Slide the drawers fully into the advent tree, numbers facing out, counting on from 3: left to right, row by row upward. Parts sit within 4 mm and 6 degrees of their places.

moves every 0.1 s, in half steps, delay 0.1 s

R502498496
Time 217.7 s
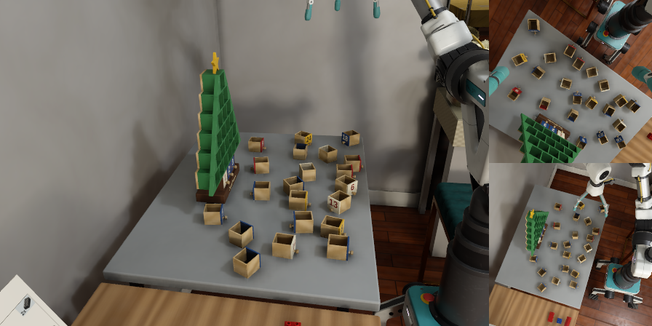C528 R559541532500600499488499401175t500404700i583548700m417548700e613510588

hold
R502500498e501500506
Re503494508
R502500498e507488511
Re507482513
Re509476515
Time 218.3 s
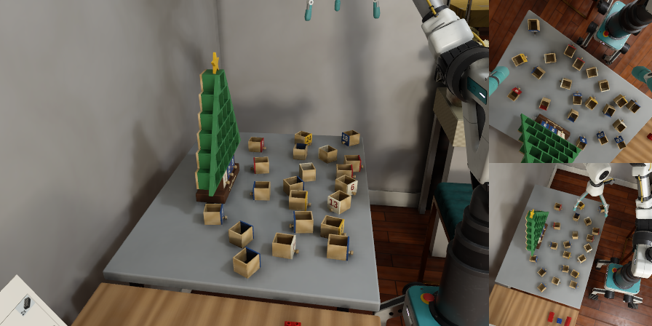C528 R559541532500600499488499401175t500404700i583548700m417548700e614508588

Re509472515
Re511470515
Re511470515
Re511470515
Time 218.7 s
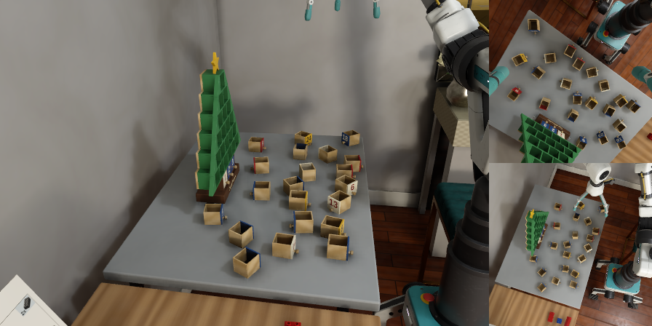C528 R559541532500600500488500401175t500404700i583548700m417548700e616504590

Re508470517
Re508468517
R502498496e509466515
Re509470513
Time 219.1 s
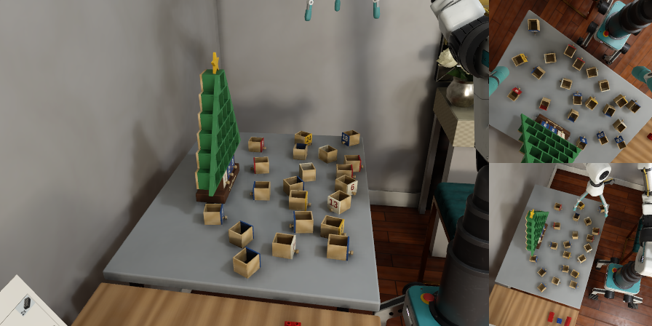C528 R559541532501600499488500401175t500404700i583548700m417548700e617498591

Re507476513
R502496498
Re503490510
hold
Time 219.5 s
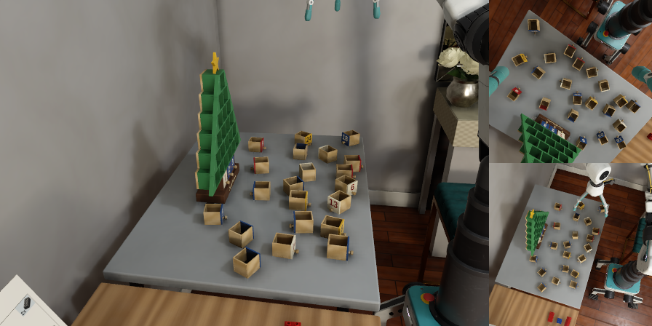C528 R559541532500600499488500401175t500404700i583548700m417548700e618493593

hold
hold
hold
hold
R503498494
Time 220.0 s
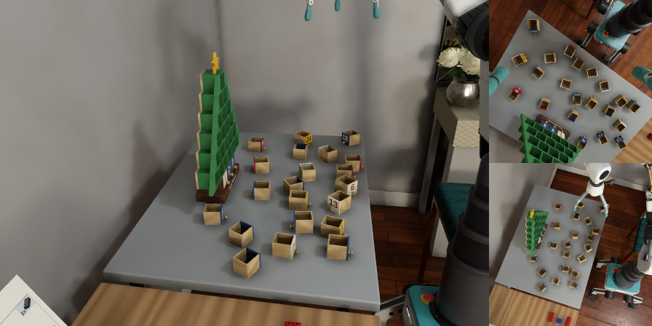C528 R559541532500600499488499401175t500404700i583548700m417548700e618492593

R503500492498498500500
R501504486496498498500
R502510480494496495500
R501516470493494493500
R502522462491494491500
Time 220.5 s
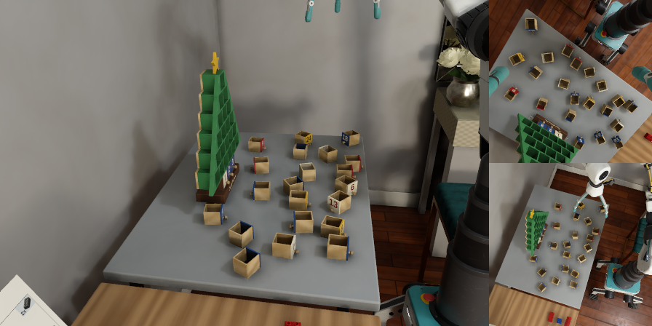C528 R559542530502600498489498401175t500404700i583548700m417548700e617493593

R502526454487492491500
R503530448483492488500
R505534442481490486500
R506538434477490484500
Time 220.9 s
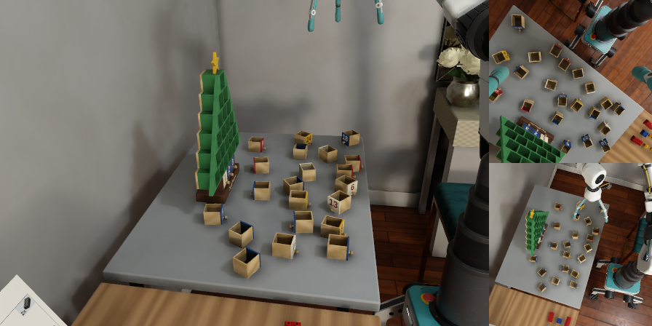C528 R559547522508599490493490401175t500404700i583548700m417548700e612495592

R509540427476490482500
R511540421472490477500
R516540415470490475500e446550501
R519540409466490475500e444558501
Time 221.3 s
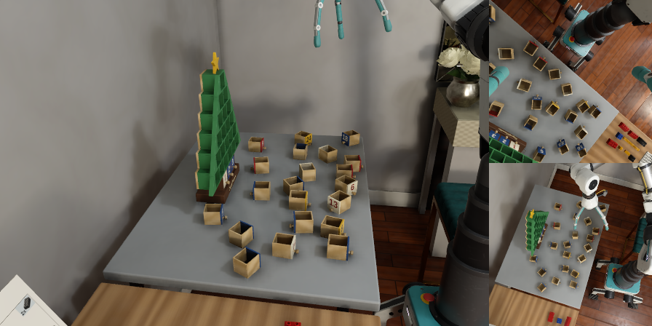C528 R561553509520595477497477403175t500404700i583548700m417548700e603501591

R521538406464492473500e442564501
R523536402463494470500e442566499
R526530400461496466500e442572499
R528526396459498464500e442582499
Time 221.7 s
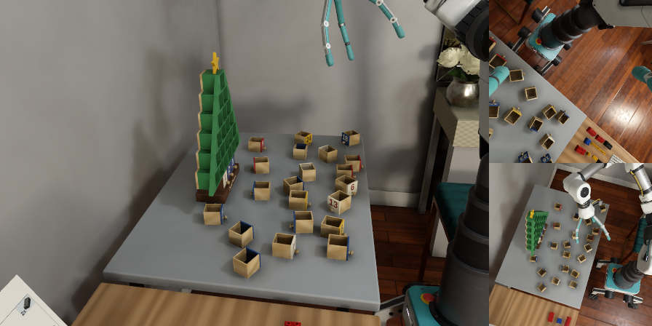C528 R565559495534586463497461408175t500404700i583548700m417548700e596508591

R528520396457500462500e444590499
R526516398456504460500e448594497
R524510398454506455500e450602495
R519504401454510453500e456606496
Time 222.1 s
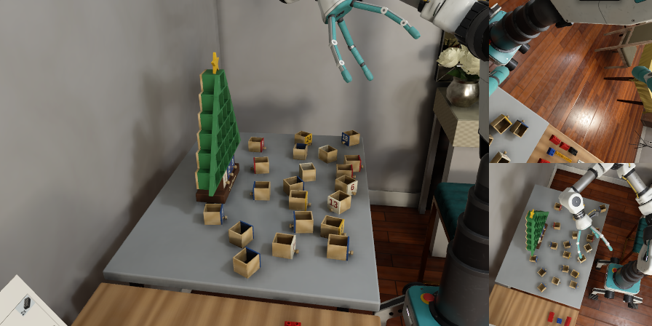C528 R570561477551566445487443419175t500404700i583548700m417548700e586521589

R513500403457512450500e457614490
R507496408457516448500e461622488
R498494411459518444500
R490494419461520440500
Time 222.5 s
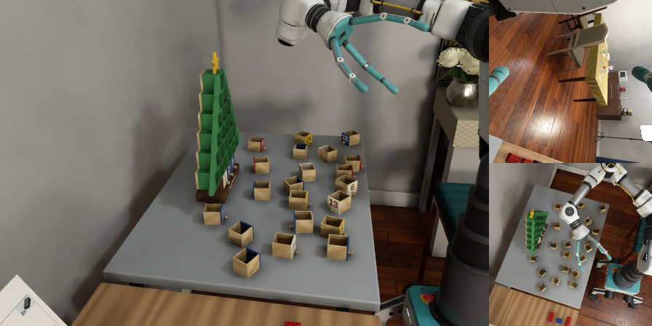C528 R573559458562530427462430439175t500404700i583548700m417548700e576543586

R479498424464522438500
R471502429466526437500
R460510432468528435500e506646482
R450522433472534437500
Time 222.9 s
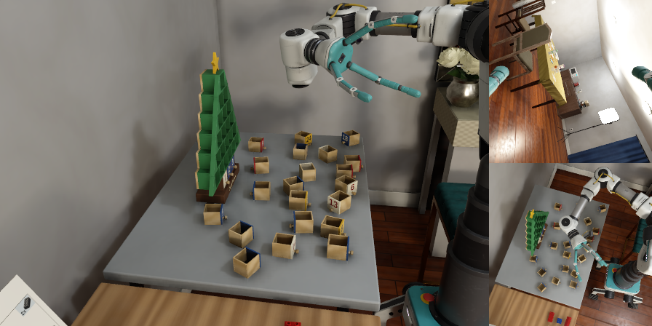C528 R569557445556492417432439460175t500404700i583548700m417548700e574564583

R437544428475542445500e524648478
R425570419483556464500e530634479
R425594417497566494500e530608483
R433606421514570525500e527576489
